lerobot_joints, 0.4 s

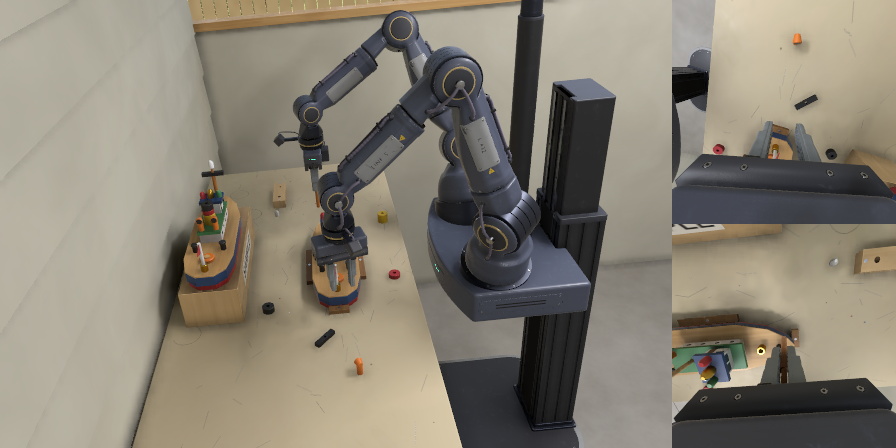R joints 5 25 5 100 -27 58 15, 461 -253 154, 0 -1 -100, 0 -100 1, 9. L joints -43 29 -49 111 4 48 98, 415 206 144, 1 -3 -100, 97 23 0, 31. Torso joints 507. Base. Camera 422 1259 914, 0 -86 -51, -100 5 -8
{"right_j1.pos": 5.0, "right_j2.pos": 24.9, "right_j3.pos": 5.3, "right_j4.pos": 99.7, "right_j5.pos": -26.9, "right_j6.pos": 58.2, "right_j7.pos": 14.9, "right_grip.pos": 8, "left_j1.pos": -43.1, "left_j2.pos": 28.6, "left_j3.pos": -49.3, "left_j4.pos": 111.2, "left_j5.pos": 4.3, "left_j6.pos": 47.8, "left_j7.pos": 98.4, "left_grip.pos": 28, "t1.pos": 507.2, "forward.pos": 0.0, "left.pos": 0.0, "turn_left.pos": 0.0}

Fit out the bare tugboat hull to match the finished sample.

{"right_j1.pos": 1.0, "right_j2.pos": 23.5, "right_j3.pos": 8.5, "right_j4.pos": 108.0, "right_j5.pos": -28.8, "right_j6.pos": 54.8, "right_j7.pos": 25.6, "right_grip.pos": 0, "left_j1.pos": -28.9, "left_j2.pos": 28.7, "left_j3.pos": -50.2, "left_j4.pos": 112.7, "left_j5.pos": 4.8, "left_j6.pos": 41.6, "left_j7.pos": 87.8, "left_grip.pos": 28, "t1.pos": 506.7, "forward.pos": -0.1, "left.pos": 0.0, "turn_left.pos": 0.0}
